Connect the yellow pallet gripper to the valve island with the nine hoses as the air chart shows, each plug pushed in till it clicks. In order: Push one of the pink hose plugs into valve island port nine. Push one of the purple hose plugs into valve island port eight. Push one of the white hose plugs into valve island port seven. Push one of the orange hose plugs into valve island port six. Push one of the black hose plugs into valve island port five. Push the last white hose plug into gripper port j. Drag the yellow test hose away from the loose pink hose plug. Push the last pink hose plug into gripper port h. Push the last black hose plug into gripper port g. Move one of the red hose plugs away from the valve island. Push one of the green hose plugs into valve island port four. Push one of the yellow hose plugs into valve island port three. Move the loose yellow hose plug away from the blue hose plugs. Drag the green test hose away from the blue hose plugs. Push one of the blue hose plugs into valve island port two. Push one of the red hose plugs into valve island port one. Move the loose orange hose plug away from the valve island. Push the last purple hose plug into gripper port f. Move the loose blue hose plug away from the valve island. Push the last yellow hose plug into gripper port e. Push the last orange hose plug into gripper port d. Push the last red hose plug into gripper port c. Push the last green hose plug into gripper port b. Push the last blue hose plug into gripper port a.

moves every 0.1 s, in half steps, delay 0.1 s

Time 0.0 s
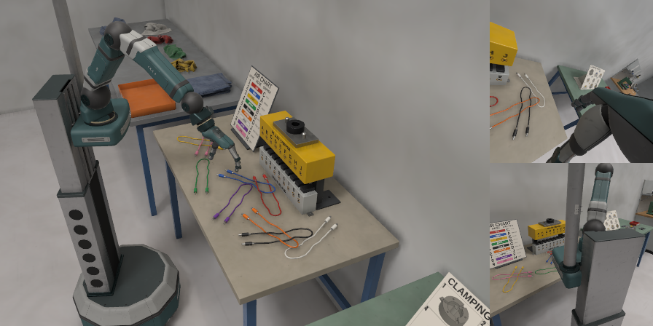C534 R481710572500600499585500447096t515488623i521606624m504606625e390614626

hold
Rm500498500
Ri498500500m500481499
Ri496500500m500456485
Ri495500500m501445462
Rm502459456
Ri498500500m502483469
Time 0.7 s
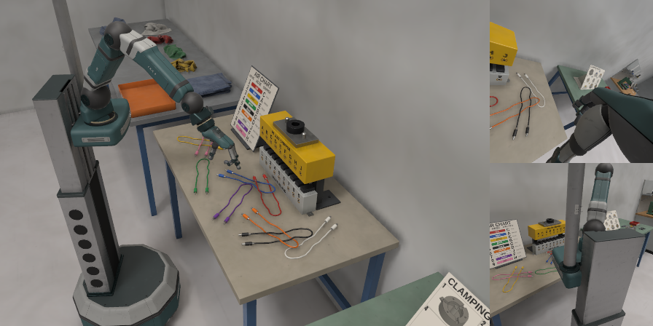C534 R481710572500600499585500447073t515488623i516605624m505548591e390614626

hold
Rm500499494
Rm500500496
Rm500500497 B500500498
B500500491
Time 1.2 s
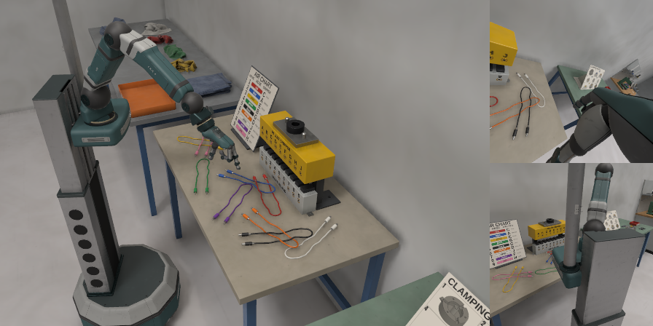C534 R481710572500600499585500447072t515488623i516605624m506544575e390614625

B500500482
B500500472
R500500498 B500500463
B500500455
R498500498 B500500448
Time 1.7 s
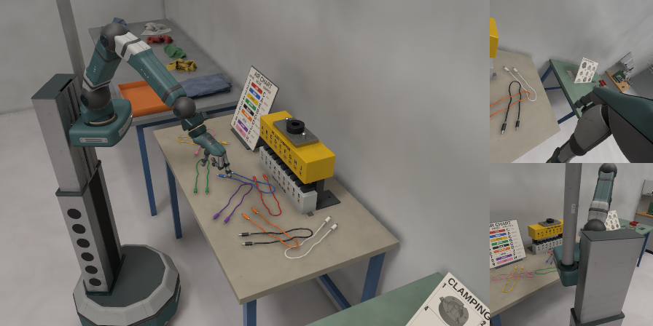C534 R471710556500600499578500438072t515488623i516605624m506544575e387614619

B500500441
B500500435
R500500498 B500500430
B500500425
B500500421
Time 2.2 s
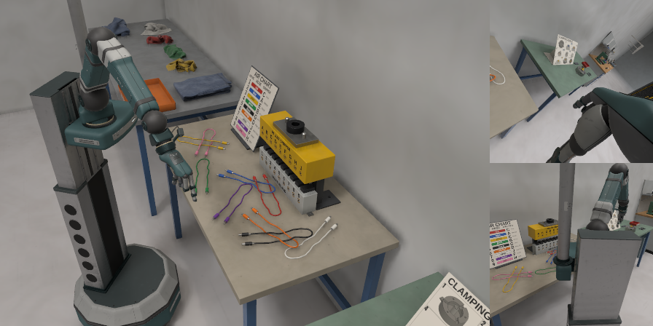C534 R447710528499600499563500422072t515488623i516605624m506544575e380614610

B500500418
B500500417
B500500416
B500500417
B500500417
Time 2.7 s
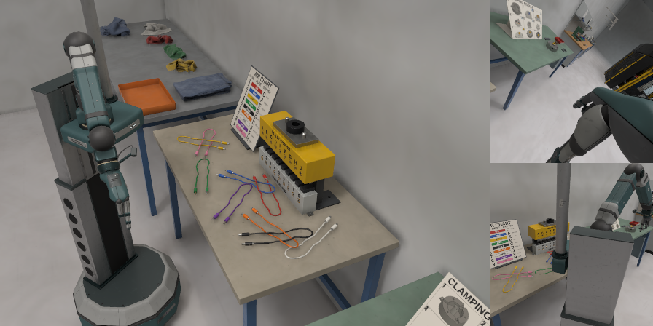C534 R399710497499600500534500406072t515488623i516605624m506544575e361614596

B500500420
B500500423
B500500429
B500500433
B500500439
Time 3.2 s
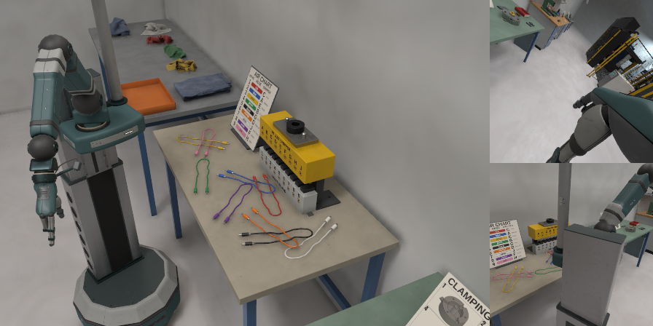C534 R359710485499600500509500400072t515488623i516605624m506544575e348614591

B500500446
B500500454
B500500462
R502500500 B500500471
B500500479
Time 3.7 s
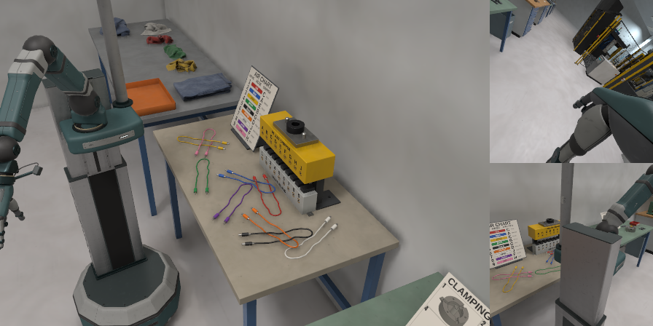C534 R327710483499600500491500400072t515488623i516605624m506544575e335614589

B500500488
R502500502 B502500496
B509500500
B520500501
B533500501
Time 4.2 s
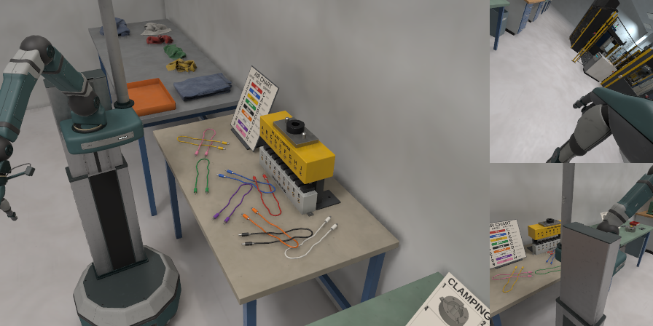C534 R326709481499600500489500401072t515488623i516605624m506544575e335614585

B543500501
B552500500
R500500498 B558500500
B564500500
B567500500
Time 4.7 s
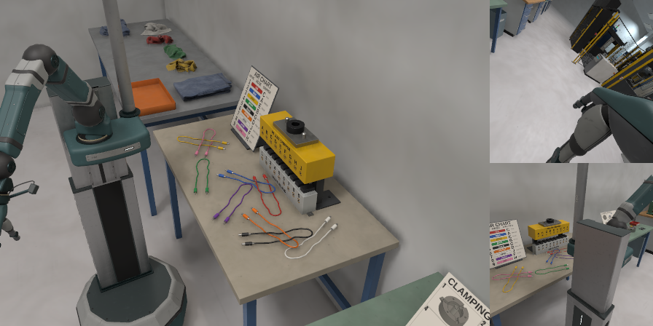C534 R338710459499600500489500401072t515488623i516605624m506544575e345614567

B568500500
B566500500
B563500500
B558500499
B550500499
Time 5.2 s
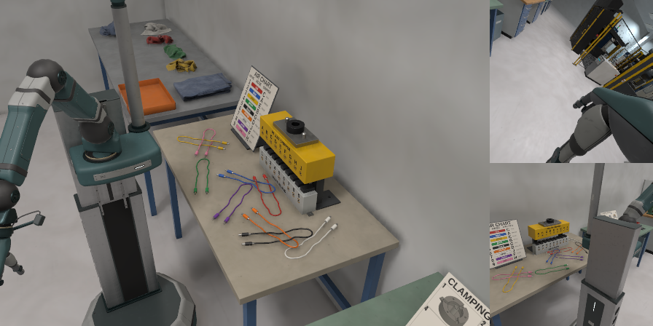C534 R355710425499600500489500401072t515488623i516605624m506544575e365614531

B541500500
B531500500
B520500500
hold
B501500505
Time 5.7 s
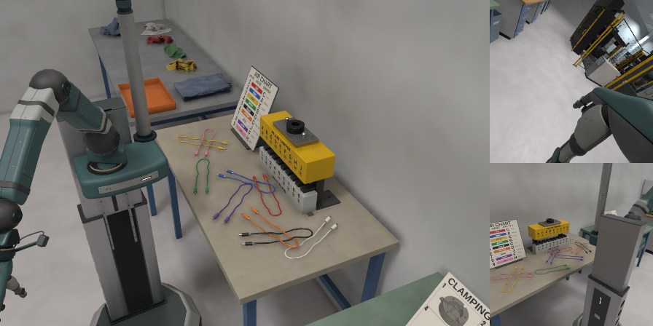C534 R362710412499600500489500401072t515488623i516605624m506544575e371614518

B499500513
B500500523
R506502497 B500500532
B500500540
R500498502 B500500549
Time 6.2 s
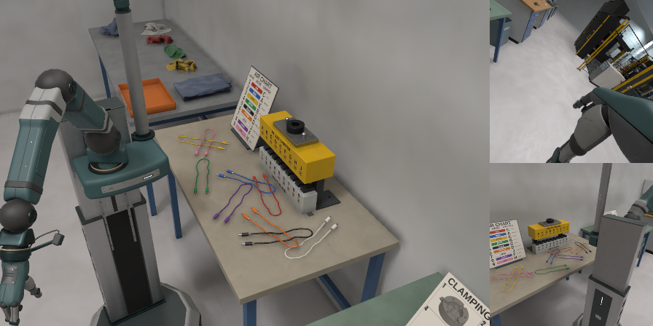C534 R378710413499600500498500400072t515488623i516605624m506544575e377614518

B500500556
R502500500 B500500563
B500500568
B500500574
B500500578
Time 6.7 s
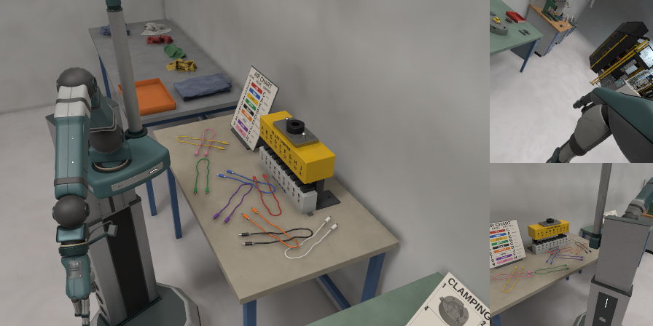C534 R417710419499600500521500402072t515488623i516605624m506544575e392614522

B500500581
R502500502 B500500583
B500500584
B500500584
B500500582
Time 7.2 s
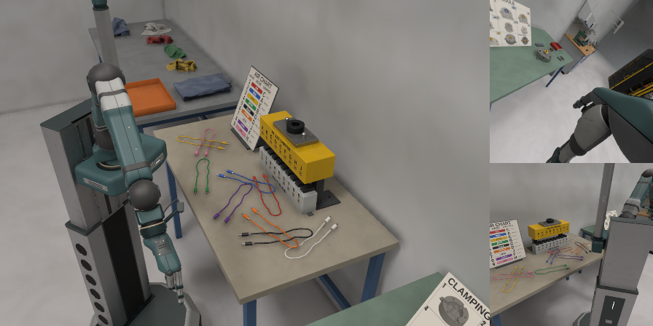C534 R464710441499600500550500413072t515488623i516605624m506544575e409614531

B500500580
B500500578
R500500500 B500500573
B500500567
B500500561
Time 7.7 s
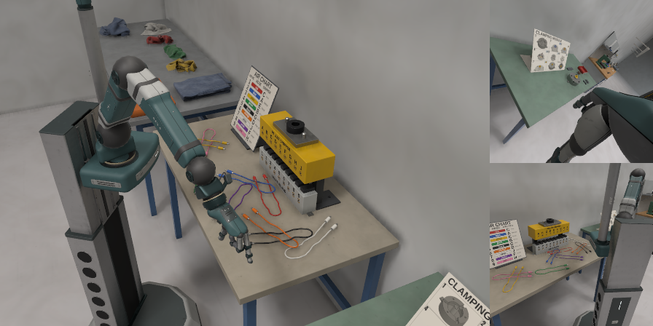C534 R496710469500600499570500429072t515488623i516605624m506544575e419614541

B500500554
R500500500 B500500546
R500500498 B500500538
B500500529
B500500520
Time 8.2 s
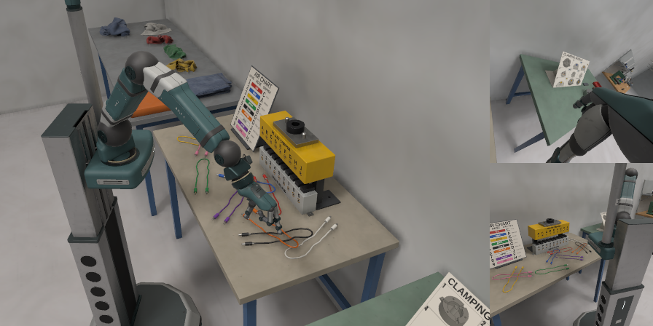C534 R514710493500600499582500442072t515488623i516605624m506544575e426614551

R498500500 B500500511
R498500498
hold
hold
hold
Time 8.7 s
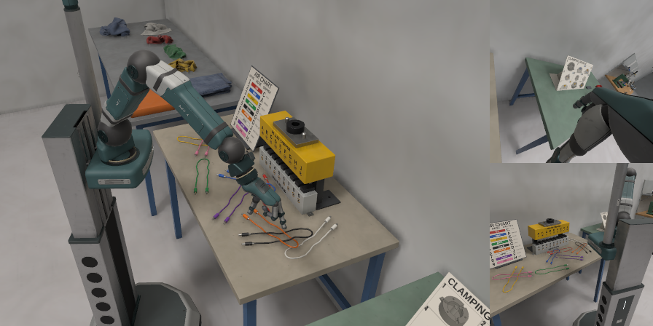C534 R516710496500600499583500444072t515488623i516605624m506544575e427614553

hold
R500502500
R500512500e500512500
R500524500e500526500
R500536500e500538500
R500544500e502542500
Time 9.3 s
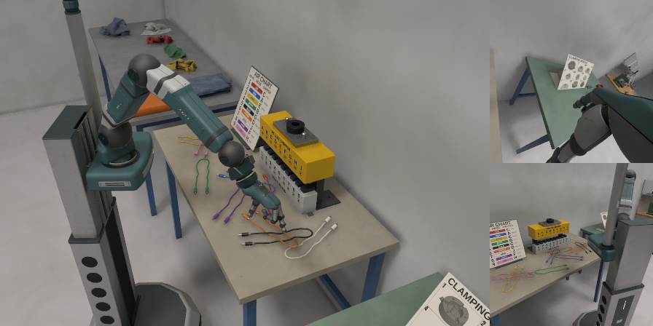C534 R516715496500600499583500444072t515488623i516605624m506544575e427618553

R500554500e504546497
R500552500e504546497
R500544500e500542500
R500538502e498540502
R500538502e498540502
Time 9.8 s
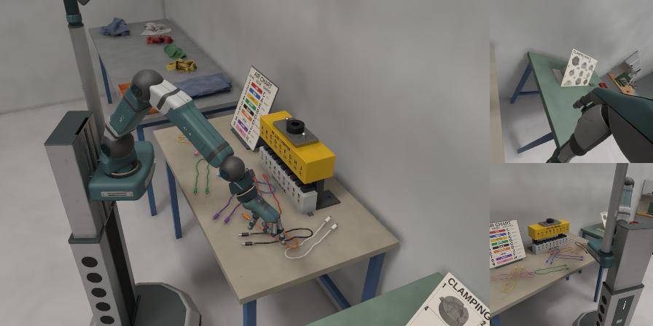C534 R516727496500600499583500444072t515488623i516605624m506544575e428628552

R500540500e500542500
R500542500e500542500
R500540500e500542500
R500542500e500542500
R500542500e500542500
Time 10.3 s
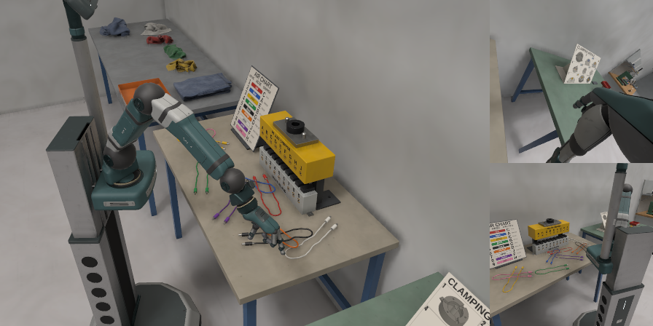C534 R516737496500600499583500444072t515488623i516605624m506544575e428639553

R500542500e500542500
R500540500e500542500
R500538498e498540500
R498530498e496538503
R500518498e494526503
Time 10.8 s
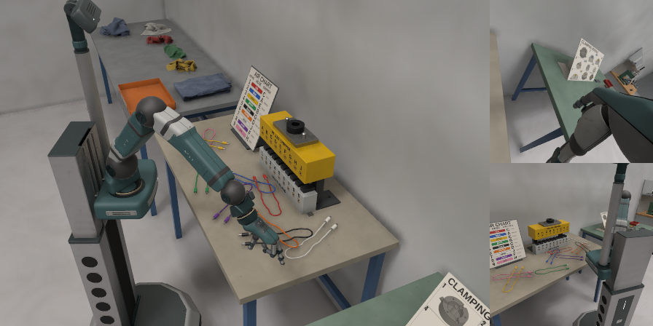C534 R516749496500600499583500444072t515488623i516605624m506544575e427652553

R500506500
hold
hold
hold
hold
R490506528502500500500t500509501i500491501
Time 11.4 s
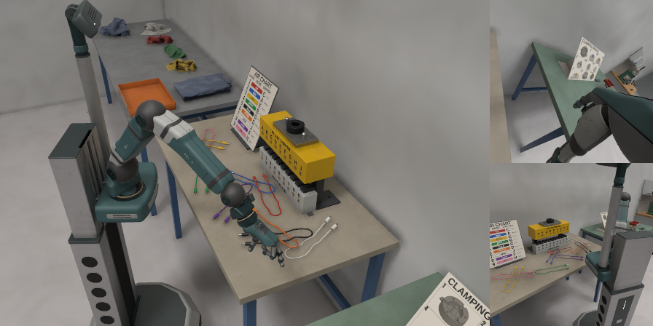C534 R516750496500600499583500444072t515488623i516605624m506544575e427653553

R481512560504500497500t500512501i500489501
R472518593506498497500t500513501i500487500
R465522615508496497500t500510497i499487491
R463526627510496496500t500511490i500486484
R462526631512496496500t501513483i501489484
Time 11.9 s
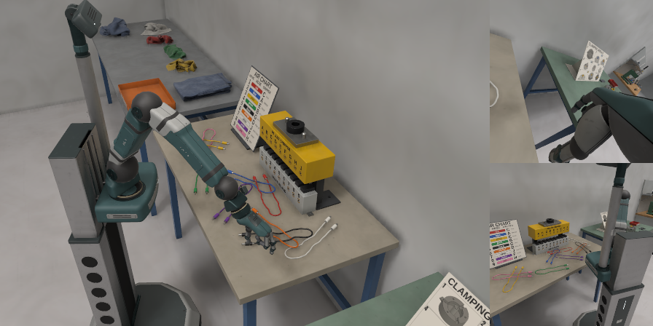C534 R510754517502600504584500446045t515505623i515585620m506544575e420647563

R462526633512494496500i501490491
R462526633510490496500t501511491i501495497
R462526635510488498500t500506497i501495500
R464526635512488498500t500503499
R464528635512486500500t500503499
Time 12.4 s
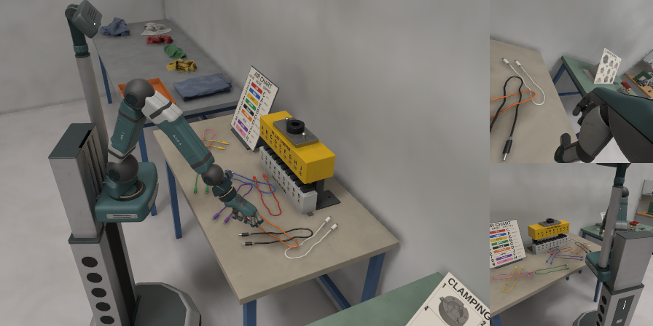C534 R499761551505599513588502453023t517520607i517573608m506544575e414642573

R465528637512484500500i500499500
R465526637512482500500t500499500i500498499
R463526641512480500500t500503499i501493498m500500497
R463526641512480500500t500501500i500498499m500500499
R463528639512478502500i499502500
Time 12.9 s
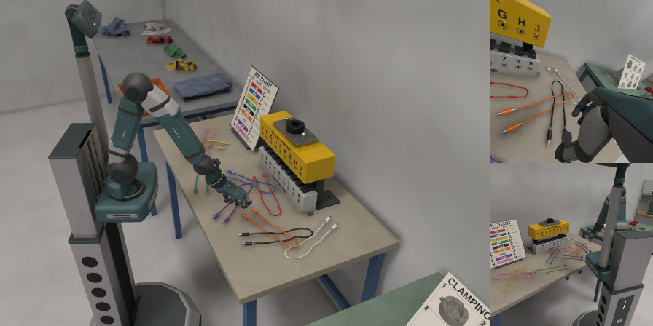C534 R489768586503597523594505467018t517523606i518567607m506544573e413641582

R463528639512476502500i499504501m500500502
R463526639512476502500m500500501
R461526642513476504500
R460526644511476504500
R461526642511476504500
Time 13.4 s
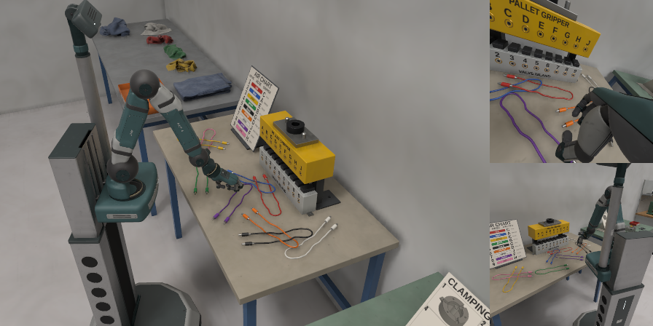C534 R481774617496595531599509486019t517523606i517571607m506544574e416643590

R461526642511478504500
R459526642511478506500
R459526640509480507500
R459528640509482507500
R459528640509482507500
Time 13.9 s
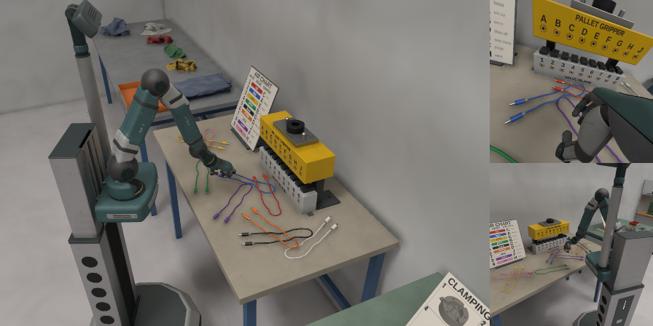C534 R470781655483592537599514509019t517523606i517571607m506544574e422651610

R457526640509484507500
R457526640509486509500
R459526638507488509500
R458526636507490509500
R460526634507492509500
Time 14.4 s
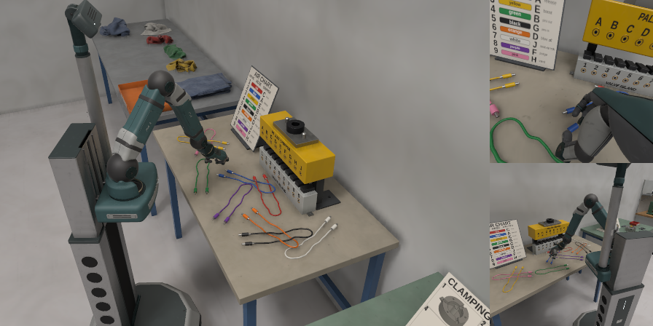C534 R459788690472588539595520522019t517523606i517571607m506544574e421661629

R463526627507494507500
R470520604505494505500
R476514577503496506500
R486506543
hold
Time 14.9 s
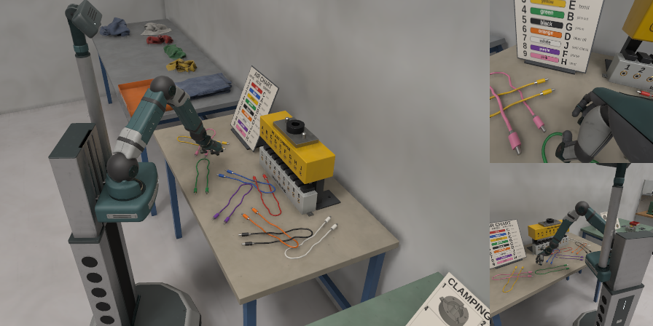C534 R451793717465584541593525528019t517523606i517571607m506544574e419671641

R500500502502500500500
hold
R498502502502500500500
R494508515507498495500i500499500
R486516528515494492500
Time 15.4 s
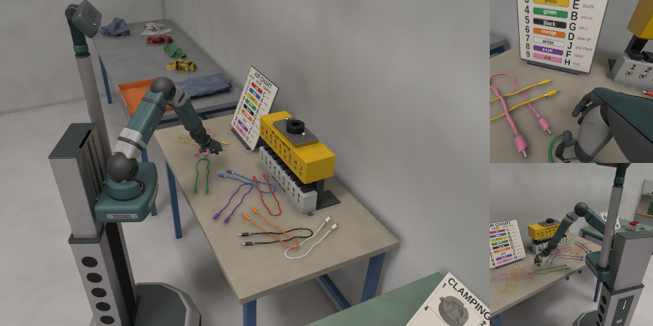C534 R451794718465584542593525528019t517523606i517571607m506544574e419671641

R480528544520490487500
R476534554524488484500
R478538552524490486500
R480538542521492489500
R490536524513496494500
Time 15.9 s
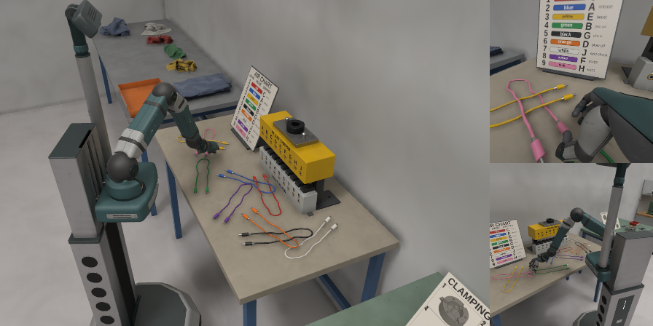C534 R447801729470579553592509538019t517523606i517570607m506544574e418682649

R495532509
R498518502
R500508500502500500500
R498504500i500501501
hold
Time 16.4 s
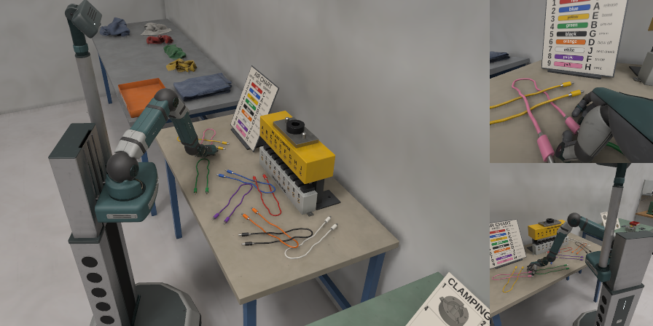C534 R445807733472577558591503540018t517523606i517569607m506544574e418689653

Rt501506500i500496501
Rt501510500
hold
Rt500501500i500495500
Rt499494500
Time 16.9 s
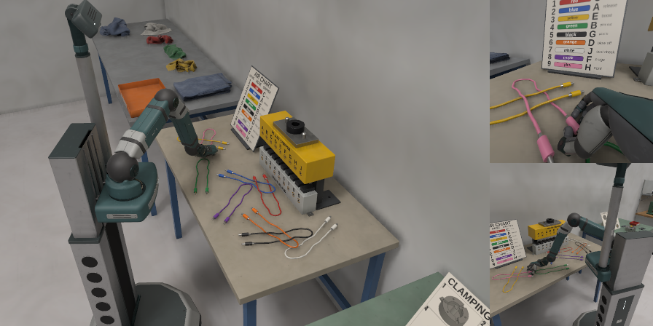C534 R445807733472576558591503540009t518531606i517566607m506544574e418689653

R498504498i500495501
Rt500506497i501494497m500500499
Rt502517493i503488493m500500497
Rt503523490i504483489
Rt501516494i502487493m500500497
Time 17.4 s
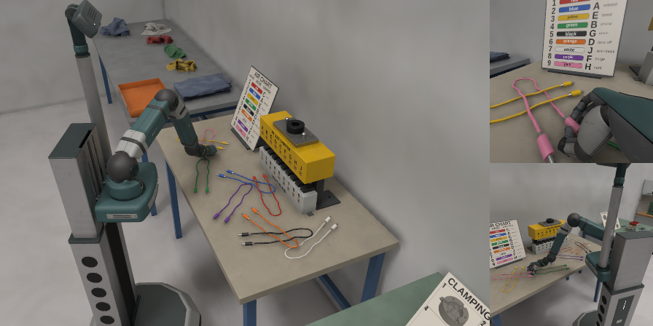C534 R445807733472577558591504540006t518531605i519559606m506545572e418689653

R500500500498498498500t500512496i501490495m500500497
R500502500491490491500
R500500500481482485500m500500497
R500500502472470478500t501510496m500500497
R500500502465462473500t500506497i501493496m500500497
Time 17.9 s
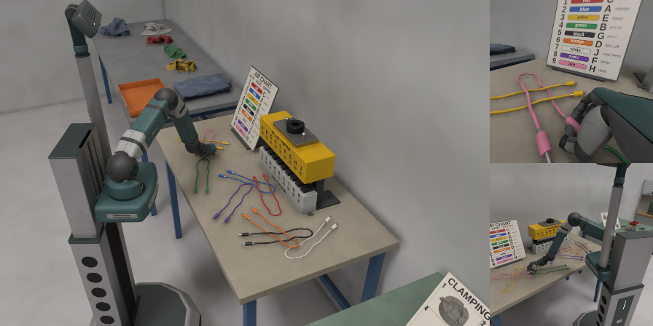C534 R445807732473584547587501549004t517533605i518559607m506546568e418688652

R498500502465458471500t500501499i500497498m500500497
R498500502469454470500t500499500i500498499m500500497
R499498504473452468500t500498501i500499500
R498500502475450468500t500498501i500499500m500499499
R498500502479450467500m500499501
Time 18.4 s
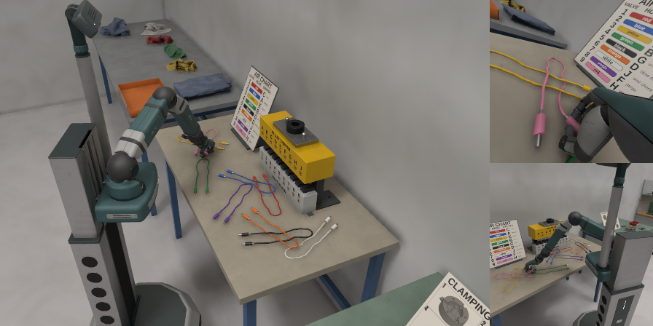C534 R446807732489599509556498583006t518532605i518560607m506545564e417686652

R498500502481450467500i500498499
R498500502485448466500t499502500i500496499
R496500503488450463500
R496500501494450462500t499503499m500500499
R496502501498452460500t500503499i501496499
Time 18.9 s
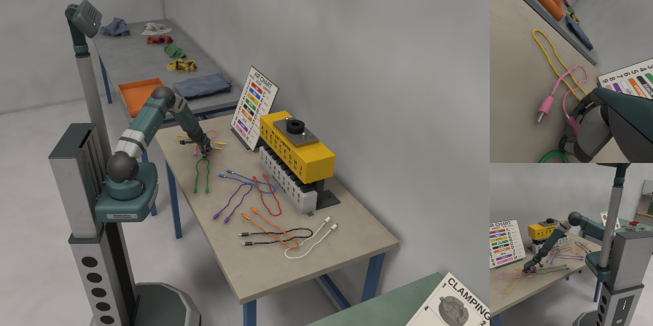C534 R447807732517598498517499599005t518532606i518559607m506545565e416686653

R498502500499452458500i501497499m500500498
R498502498503454455500
R498504498507458454500
R498504498511462454500t499501500i500497499
R499504496510470460500t499500500i500498499m500500501
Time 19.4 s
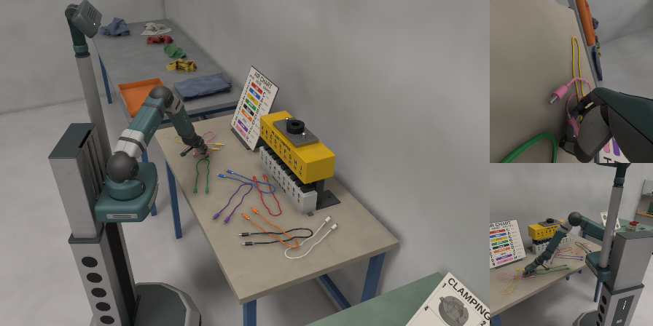C534 R447806733553584515475498597004t518533606i519560607m506545563e414686653

R499504496507478469500m500500502
R500504498505488483500m500500503
hold
hold
hold
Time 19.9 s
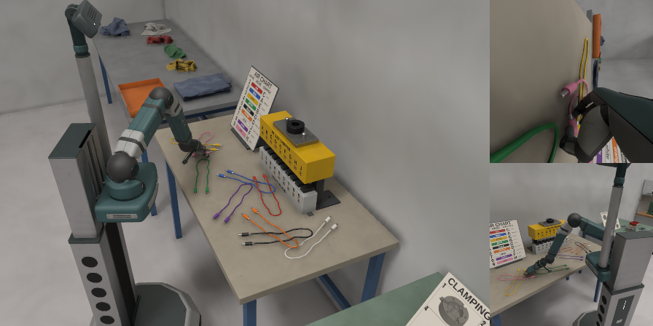C534 R448806733565571527462500592004t517533606i518560607m506545566e413688655

Rt501504499i501494498
Rt501510495i502488494
Rt503518490i504482489
Rt503520489i504482488m500500498
R500498500t503520489i504482489
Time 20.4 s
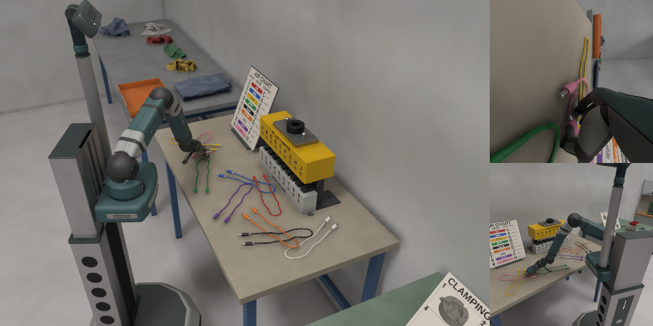C534 R448806733565571527462500592002t517534605i519557606m506545566e413688655

R500478500m500500498
R500454500t503518490i504483490m500500498
R500440500t503515493i503487493m500501498
R500444498500500500500t502510495i502490495m500501498
R502464500t502509496i502492496
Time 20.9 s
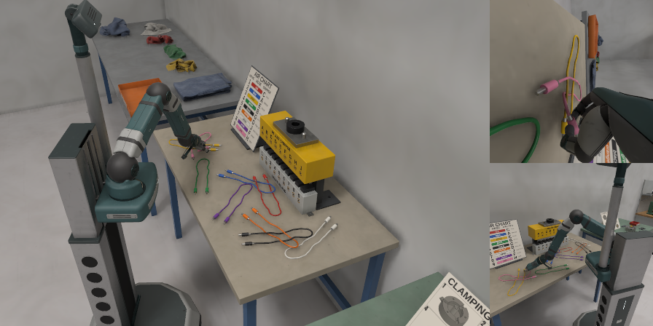C534 R447795733565571527462499592002t517534606i519557607m506545562e411679651

hold
hold
hold
hold
hold
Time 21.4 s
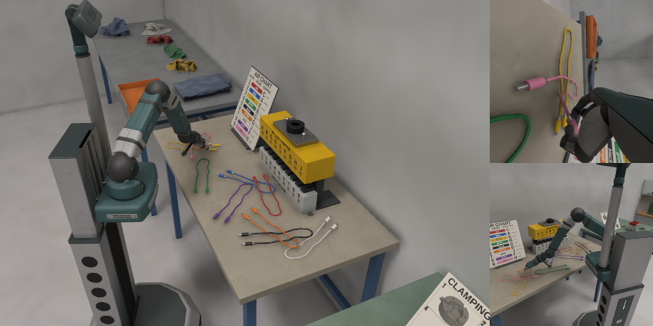C534 R448794733565571527462500593003t517534606i520558607m506546562e411678650

R517498479495500497500
R535496454491502493500
R556492429486504490500
R569492412482504489500
R578492403480504489500t502510495i501490495m500499501
